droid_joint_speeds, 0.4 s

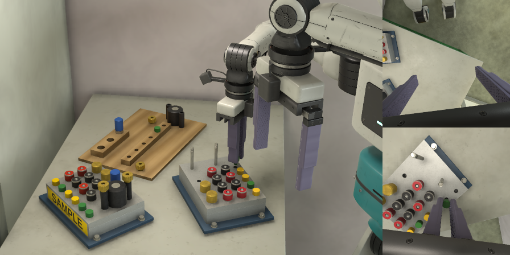R joints 86 92 -81 135 -86 94 98, 292 -363 90, 0 0 -100, -83 -56 0, 16. L joints 139 13 -111 74 -43 97 -125, 437 57 343, 0 0 -100, 0 100 0, 128. Torso joints 320. Base. Camera 946 826 894, -36 -80 -47, -91 40 1

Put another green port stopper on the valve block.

[-0.02, 0.00, -0.02, 0.00, -0.03, -0.03, -0.01, 0.94, 0.00, 0.00, 0.00, 0.00, 0.00, 0.00, 0.00, 0.00, 0.000, 0.000, 0.000, 0.000]
